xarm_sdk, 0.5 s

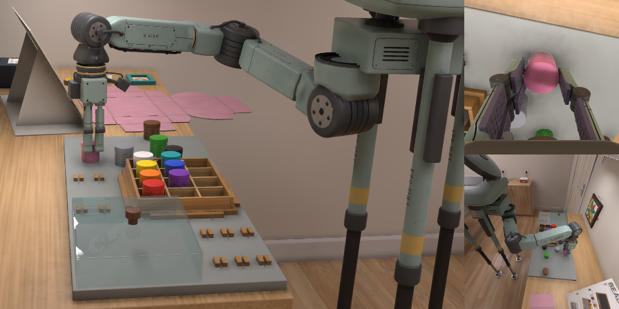R 723 -217 65, 0 0 -100, 17 -99 0, 41. Base. Camera 816 1448 576, -23 -92 -30, -97 22 6
arm.set_servo_cartesian([723.2, -216.8, 65.2, -179.8, -0.1, 9.9])
arm.set_gripper_position(287)
base.move(0.0, 0.0, 0.0)

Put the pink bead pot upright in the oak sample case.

arm.set_servo_cartesian([722.8, -215.9, 100.3, -179.8, 0.0, 10.4])
arm.set_gripper_position(218)
base.move(-0.1, 0.0, 0.0)
